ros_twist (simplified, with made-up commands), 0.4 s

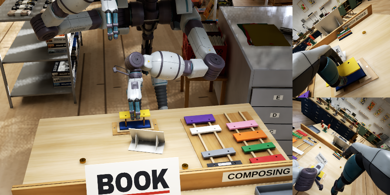R 621 -269 497, 0 0 -100, 100 0 0, 119, tips 21 -14 152, 30 130 154, 6 130 155. L 688 -195 92, 0 0 -100, -100 5 0, 49, tips 21 -22 153, 29 -91 155, 6 -92 154. Base. Camera 2137 -360 1022, -85 14 -50, 17 99 -2

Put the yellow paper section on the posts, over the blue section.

right_twist: {linear: {x: 0.000, y: 0.000, z: 0.000}, angular: {x: 0.00, y: 0.00, z: 0.00}}
right_gripper: {position: 0.119}
right_thumb: {thumb_x: 0.000, thumb_y: 0.000, thumb_z: 0.000}
right_index: {index_x: 0.000, index_y: 0.000, index_z: 0.000}
right_middle: {middle_x: 0.000, middle_y: 0.000, middle_z: 0.000}
left_twist: {linear: {x: -0.002, y: 0.000, z: -0.018}, angular: {x: -0.03, y: -0.01, z: 0.00}}
left_gripper: {position: 0.034}
left_thumb: {thumb_x: 0.000, thumb_y: 0.000, thumb_z: 0.000}
left_index: {index_x: 0.000, index_y: 0.000, index_z: 0.000}
left_middle: {middle_x: 0.000, middle_y: 0.000, middle_z: 0.000}
cmd_vel: {linear: {x: 0.000, y: 0.000}, angular: {z: 0.000}}
